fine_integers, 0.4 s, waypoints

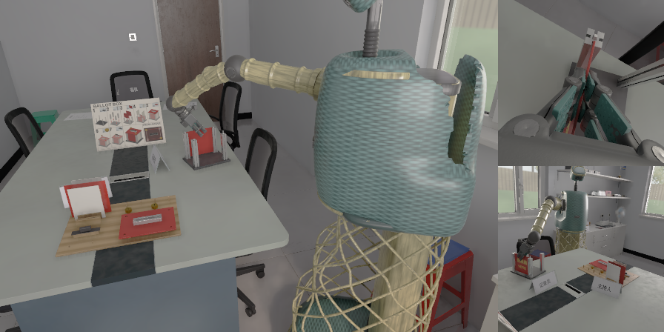R 876 -612 152, -43 -43 -80, -70 71 -1, 2. Base. Camera 115 1123 780, 25 -88 -41, -97 -26 -3
87599,-61219,15168,9570,-23332,3314,228,0,0,0

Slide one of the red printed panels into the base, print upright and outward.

87590,-61162,14560,9582,-23350,3327,0,-5,0,-4
